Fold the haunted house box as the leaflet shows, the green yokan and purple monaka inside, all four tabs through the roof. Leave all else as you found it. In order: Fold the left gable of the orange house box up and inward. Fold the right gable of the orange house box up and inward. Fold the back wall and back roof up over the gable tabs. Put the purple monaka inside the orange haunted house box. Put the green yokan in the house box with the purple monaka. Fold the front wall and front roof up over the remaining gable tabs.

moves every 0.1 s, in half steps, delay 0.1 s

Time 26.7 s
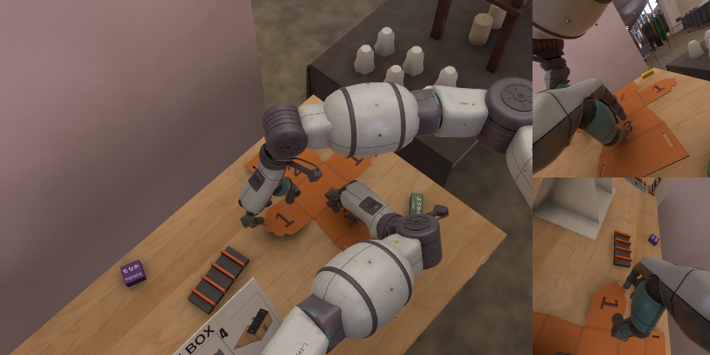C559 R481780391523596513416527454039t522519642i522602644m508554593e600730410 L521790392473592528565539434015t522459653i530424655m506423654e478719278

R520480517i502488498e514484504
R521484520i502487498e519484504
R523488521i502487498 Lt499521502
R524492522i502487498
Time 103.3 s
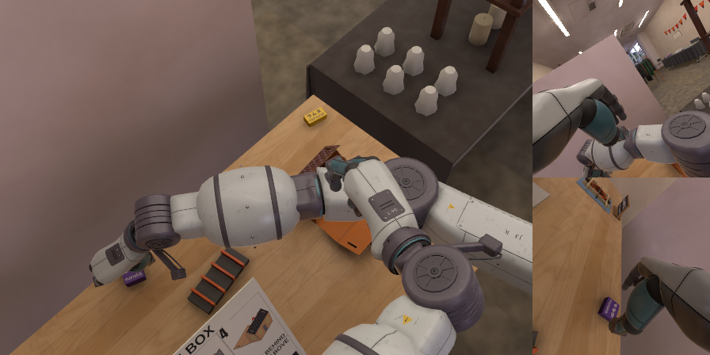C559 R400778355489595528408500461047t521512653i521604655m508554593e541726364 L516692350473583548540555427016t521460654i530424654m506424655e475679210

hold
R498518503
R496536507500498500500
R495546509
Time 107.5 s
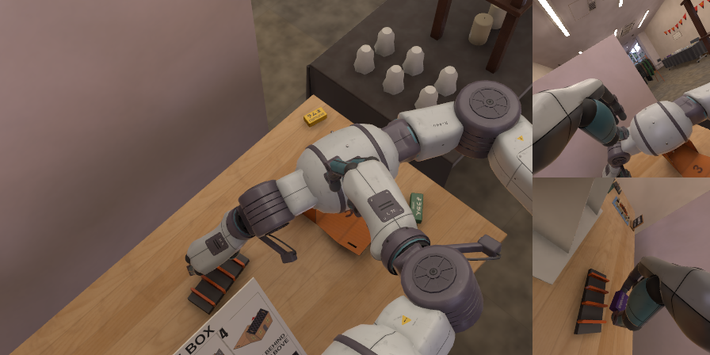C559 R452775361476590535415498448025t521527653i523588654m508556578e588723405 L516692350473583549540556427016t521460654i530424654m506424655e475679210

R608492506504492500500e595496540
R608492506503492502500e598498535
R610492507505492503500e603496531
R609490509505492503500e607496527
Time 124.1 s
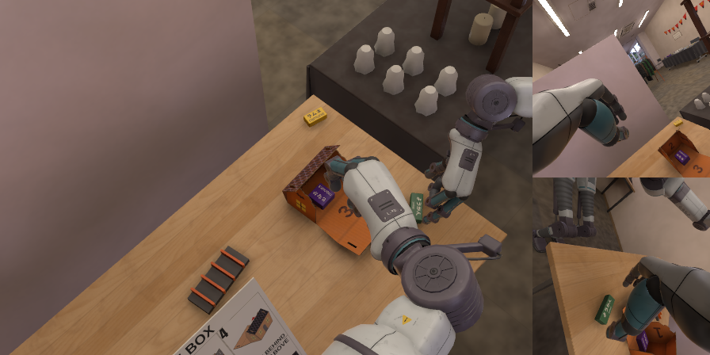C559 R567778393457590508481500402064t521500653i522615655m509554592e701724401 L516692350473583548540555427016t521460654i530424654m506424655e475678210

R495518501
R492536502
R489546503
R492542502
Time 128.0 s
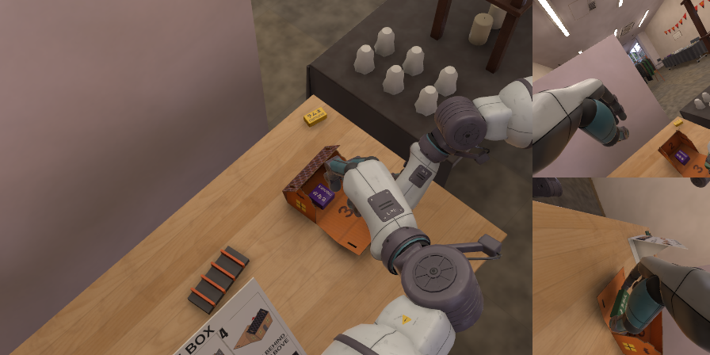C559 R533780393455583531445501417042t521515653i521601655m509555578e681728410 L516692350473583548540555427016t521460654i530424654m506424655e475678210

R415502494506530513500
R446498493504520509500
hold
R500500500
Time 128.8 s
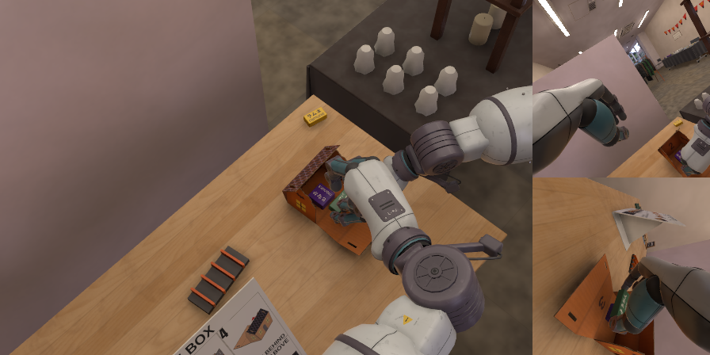C559 R522779392455580540433500426042t521515653i521601655m509555578e672729413 L516692350473583548540555427016t521460654i530424654m506424655e475678210

hold
R499502502
R494518506
R487534511500498500500
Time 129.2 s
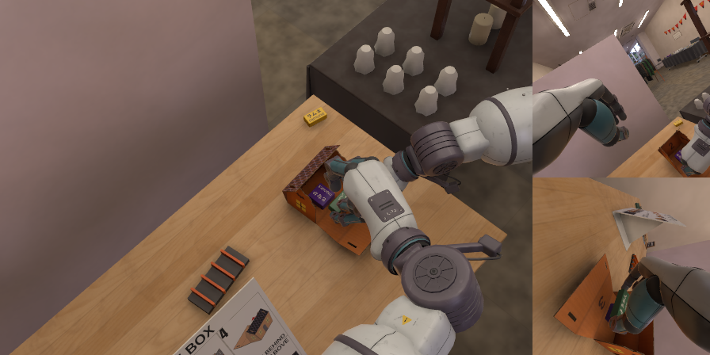C559 R522780392455579541433500426042t521515653i521601655m509555578e672730413 L516692350473583549540555427016t521460654i530424654m506424655e475678210

R484544516
R482542515
R484530516500500500500
R485518514
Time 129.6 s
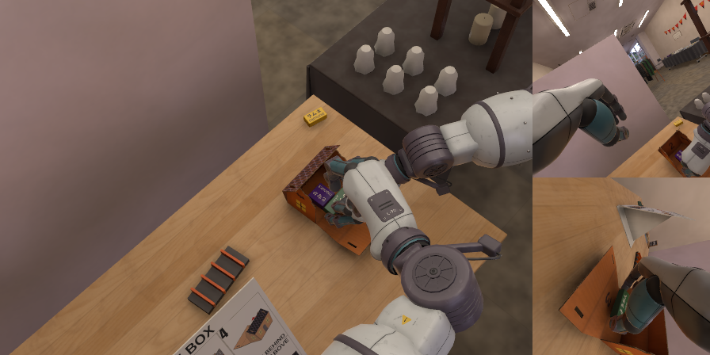C559 R518789395455580540434500425042t521515653i521601655m509555578e668732414 L516692350473583548540555427016t521460654i530424654m506424655e475678210

R485512514
R487510511
R491506507
hold
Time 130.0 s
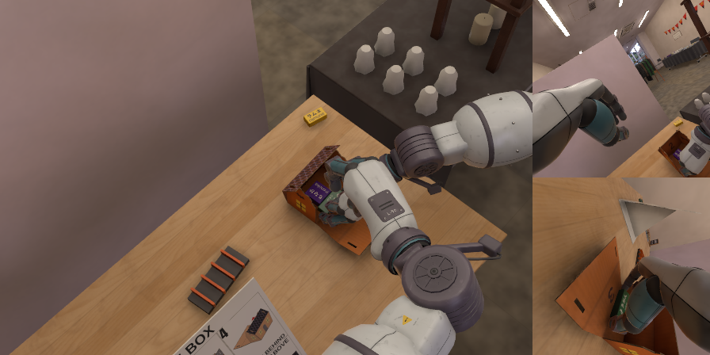C559 R515791398455580540434500425042t521515653i521601655m509555578e666733414 L516692350473583548540555427016t521460654i530424654m506424655e475678210

R500500500
hold
Rt500509499i501491499
Rt500503500i500497500
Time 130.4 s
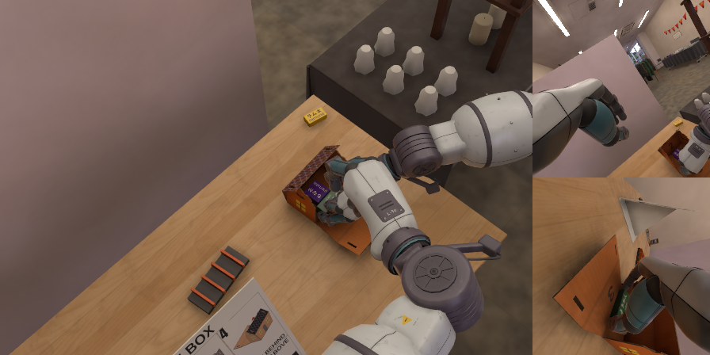C559 R515791398455580540434500425042t521515653i521601655m509555578e666733414 L516692350473583548540555427016t521460654i530424654m506424655e475678210

Rt500499500i500501500
hold
Rt500499500i500501500
Rt500499500
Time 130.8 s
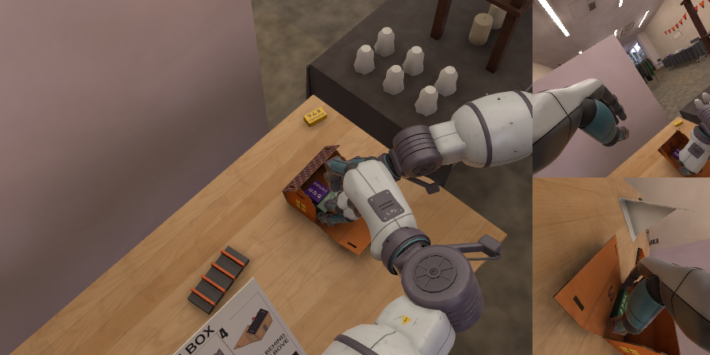C559 R515791398455580540434500425045t521514653i521603655m509555578e666733414 L516692350473583548540555427016t521460654i530424654m506424655e475678210

Rt500497500i500503500
Rt500495500i500505500m500499504
Rt500496500i500504500m500500507
Rt500498500m500501509
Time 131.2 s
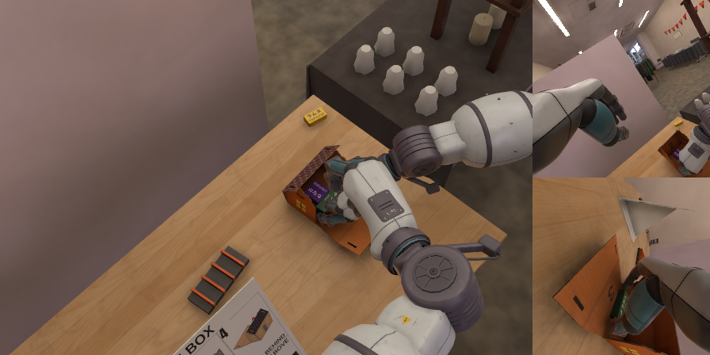C559 R515791398455580540434500425051t521509653i521607655m509555584e666733414 L516692350473583548540555427016t521460654i530424654m506424655e475678210

Rm500500508
Rm500500506
Rm500499505
hold
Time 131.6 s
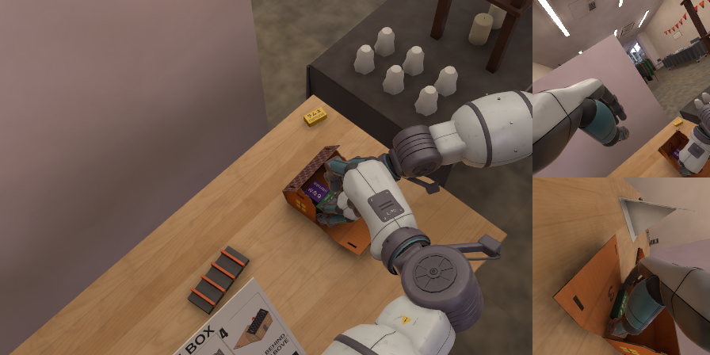C559 R515791398455580540434500425051t521509653i521607655m509555592e666733414 L516692350473583548540555427016t521460654i530424654m506424655e475678210

hold
R506484494 L496514514498498499500
R514466488 L492526528497496498500
R519454484 L492534537495496497500
R523448481 L493532535495496497500
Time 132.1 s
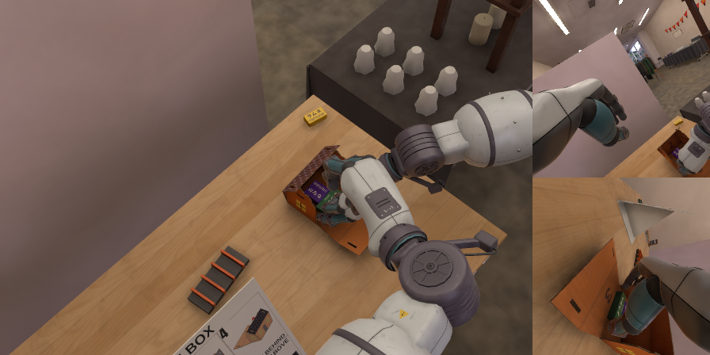C559 R517786396455579540434500425051t521509653i521607655m509554593e668732414 L515695354473584547542554427016t521460654i530424654m506424655e475680215

R527436474498500499500 L491534534496494495500e502504536
R533428473496502500500 L492534533498494496500
R534440483487510502500 L492530533497494498500
R531460495477518503500 L493532535495496497500
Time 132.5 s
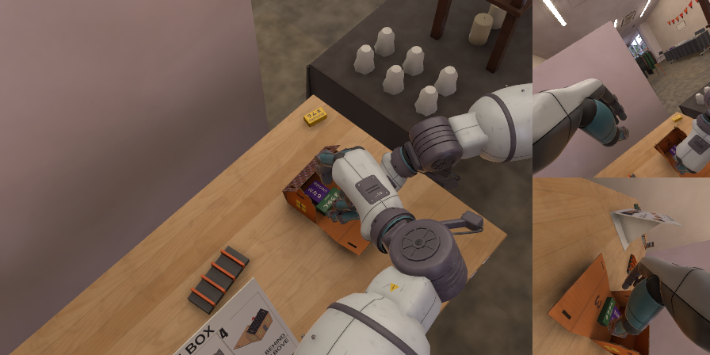C559 R523773391455580539433498426051t521509653i521607655m509554593e674728412 L513702361474586543546550427016t521460654i530424654m506424655e475681223

R525480508472522504500 L490534536495496497500
R520492514471524506500 L490536536495496497500
R516500516471524506500 L489532533497494498500
R516502516470524503500t500501500i500499500 L493530535498494496500e506506536
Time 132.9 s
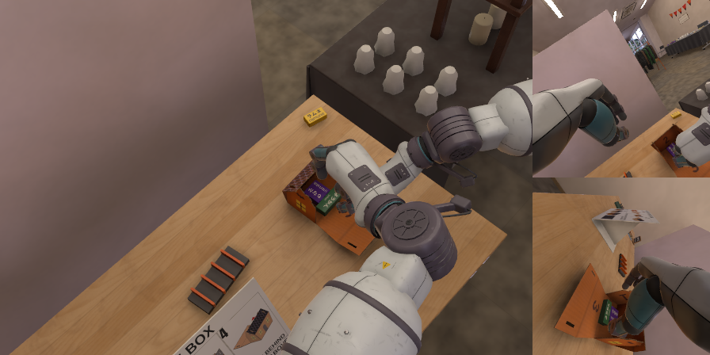C559 R528770393458586529421481442051t521509653i521607655m509554593e682727410 L511710369475589539550546426016t521460654i530424654m506424655e476684230

R516504516472524504500t500503500i500497500 L491532534498494496500
R516506519471524506500t501507500i501493500m500500497 L493534535495496497500
R515506518471524506500t500501500i500499500m499500500 L491534534495496497500
R515506518472524504500m500500501 L493534535497496498500
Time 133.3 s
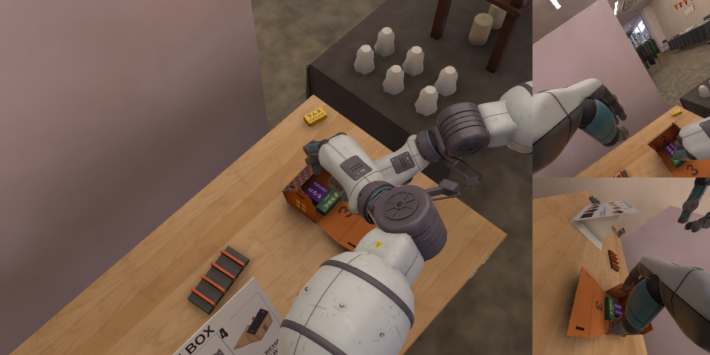C559 R531771395459589519414470459045t522513653i522602655m509554591e688727407 L509716375476590535553543427016t521460654i530424654m506424655e477686238

R515508518472524504500 L491532534497494498500e506512534
R515508518471524506500t500498500 L491532534497494498500e509508536
R516506519471526506500 L491532534496494495500e507512532
R518506517472526504500 L491534534496496495500e508512533
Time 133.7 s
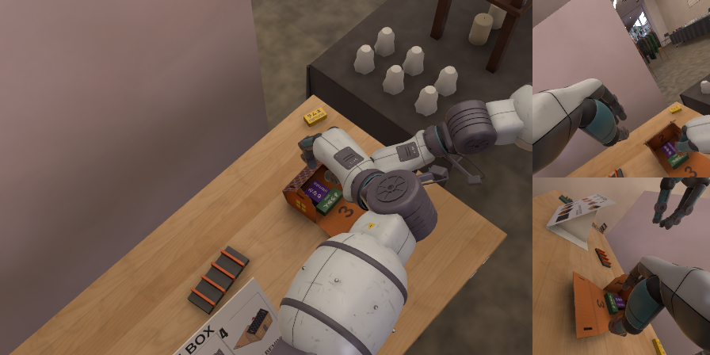C559 R535772399459591505410460484048t521511653i521605655m509554593e694726405 L507724383477592531557539428016t521460654i530424654m506424655e478689245

R516508516472524504500 L489532533497496498500e510510534
R516510516472524504500 L491532534497496498500
R515508518473524507500 L491532534497494498500
R516508519473524507500 L491534534495494497500
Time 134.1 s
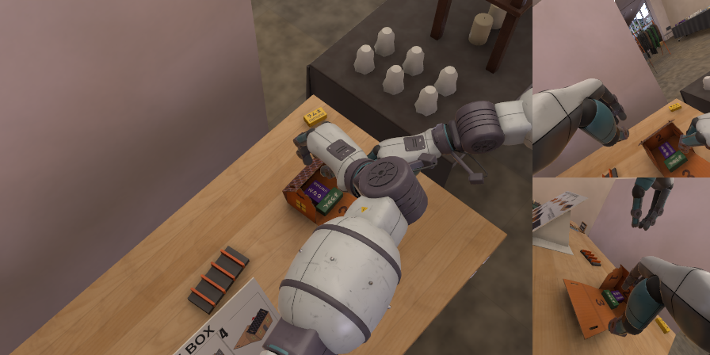C559 R537774402457590495410457506049t521511653i521605655m509554593e698725403 L505729389478593528560535428016t521460654i530424654m506424655e480692252

R518508517472524504500 L493534535497496498500
R518508517472524504500 L491532534498496496500
R516508516472524504500 L491532534498494496500
R516508516472524504500 L491532534495494497500e514512534
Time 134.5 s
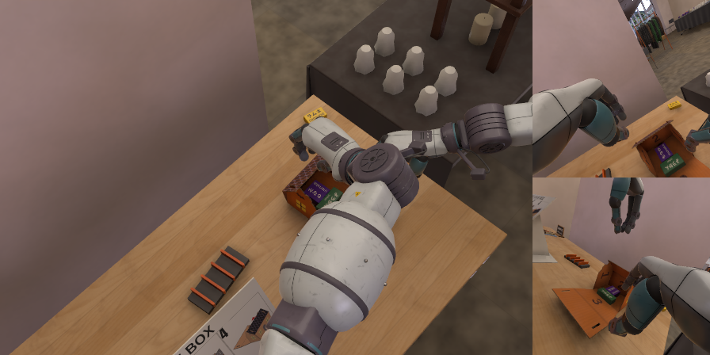C559 R541775405451586484415458533049t521511653i521605655m509554593e702723400 L503737397480595524564531430016t521460654i530424654m506424655e482696260

R518508517472526504500 L493532535495496497500e514512534
R518508517471526506500e521502489 L491532534497496498500e513512533
R516510516471524506500e520508491 L491532534497496498500
R516510516472524504500 L491536534497494498500
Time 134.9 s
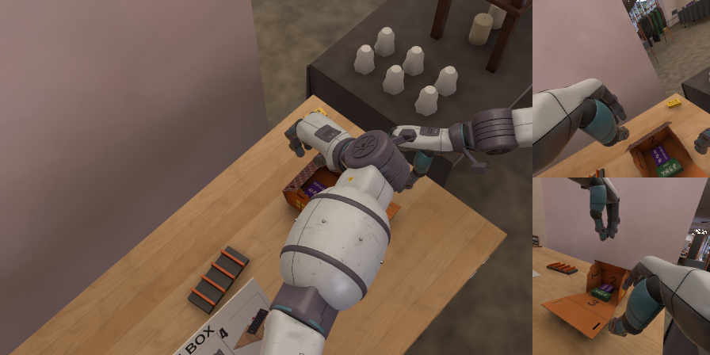C559 R544777408445580477423463552049t521511653i521605655m509554593e706724398 L502743403481596521567528431016t521460654i530424654m506424655e486699267

R516508519472524504500 L490532536498494496500
R518508517472526504500 L491534534498496496500
R519510516472526504500 L491530534497496498500
R517510515472524504500 L491532534497496498500
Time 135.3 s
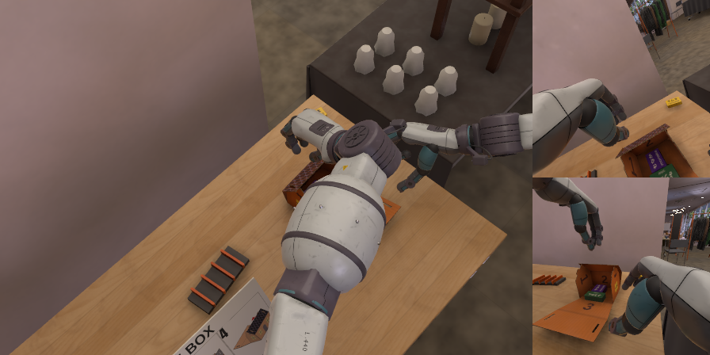C559 R547778411438573471435474571049t521511653i521605655m509554593e709724396 L500750410483597517570524432016t521460654i530424654m506424655e489703274

R519510516471524506500 L492532533497494498500e521514531
R516510516471524506500 L491534530497496498500e519514527
R515516514472524504500 L494532522498496499500
R511522509473524502500 L497532512498498499500e504534512
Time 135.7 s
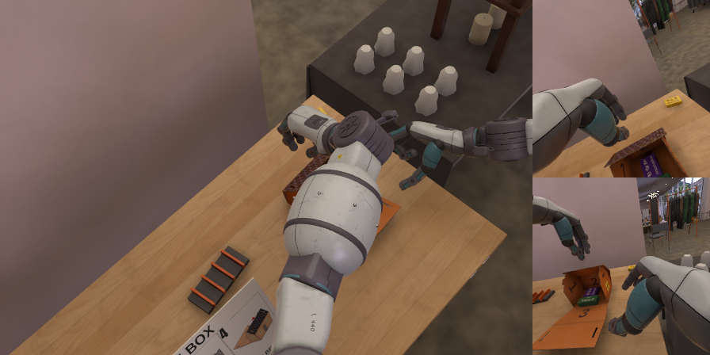C559 R550780414431564468449488585049t521511653i521605655m509554593e712726394 L498757416485598514572520434016t521460654i530424654m506424655e493707280

R503534499477520503500 L499528506e498542503
R494544490485514502500 L499528502e496542502
R487552483 L500520500
R485548482 L500512500
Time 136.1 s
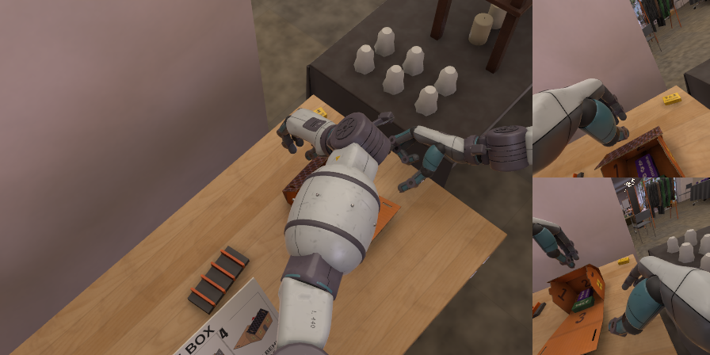C559 R550787414425558468460500592049t521511653i521605655m509554593e710728395 L498763417485598513573520435016t521460654i530424654m506424655e493714281

R489530487
hold
hold
hold
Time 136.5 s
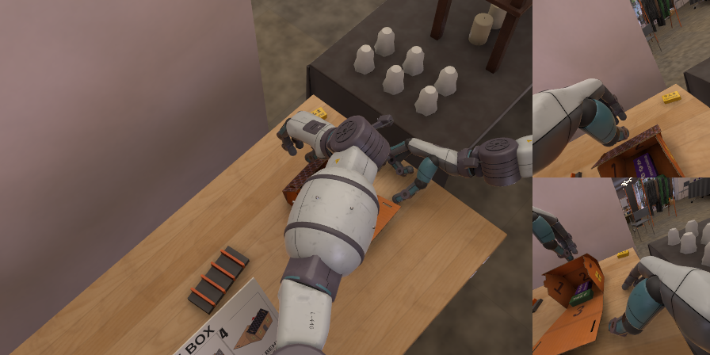C559 R548792412425558468460500592049t521511653i521605655m509554593e708728396 L498764417485598513573520435016t521460654i530424654m506424655e493714281

hold
L500502500
L500506500
L500510500
L500512500
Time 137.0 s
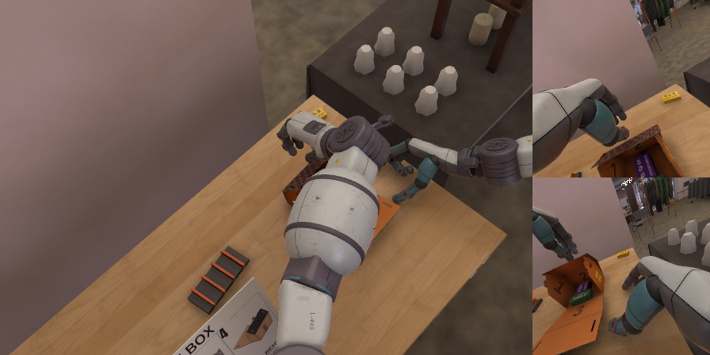C559 R548792411425558468460500592049t521511653i521605655m509554593e708728396 L498764417485598513573520435016t521460654i530424654m506424655e493715281

L500510500
L500510500501500498500
L498512499
L498512499
